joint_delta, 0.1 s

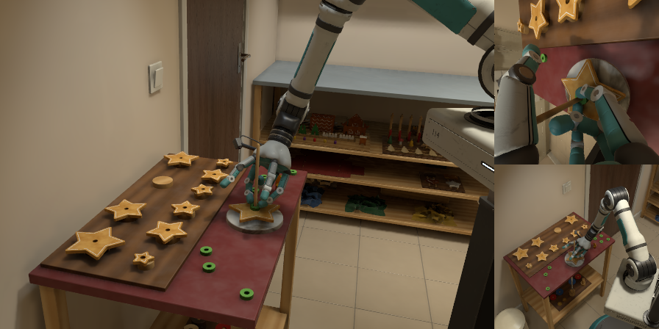R joints 45 51 109 -116 -46 -115, 502 -210 55, 42 50 -76, -85 -9 -52, 70, tips 0 -93 146, 13 -7 147, -12 -17 93, -7 13 148, -86 -28 147. Torso joints 793. Base. Camera 684 790 566, -14 -91 -38, -99 14 4

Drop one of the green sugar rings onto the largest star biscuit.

R499500500501501499504t500500500i507498500m500500500r496507500l500500500 B500500500
